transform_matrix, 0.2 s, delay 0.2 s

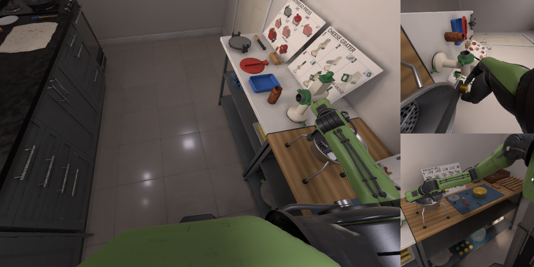R 500 -590 1070, 9 -80 -59, 99 12 0, 13, tips 12 24 124, 17 60 125, 7 44 66, -9 33 66. Base. Camera 119 -8 1633, 52 -5 -85, -10 -99 0
matrix: -0.068 0.993 0.095 0.500 0.590 0.116 -0.799 -0.590 -0.804 0.002 -0.594 1.070; gripper: 0.013; thumb: 0.012 0.024 0.124; index: 0.017 0.060 0.125; middle: 0.007 0.044 0.066; ring: -0.009 0.033 0.066
base: 0.000 0.000 0.000

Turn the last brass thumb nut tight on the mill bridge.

matrix: -0.068 0.993 0.093 0.499 0.590 0.115 -0.799 -0.590 -0.805 0.001 -0.594 1.071; gripper: 0.022; thumb: 0.013 0.019 0.124; index: 0.016 0.072 0.125; middle: 0.007 0.044 0.070; ring: -0.009 0.036 0.066
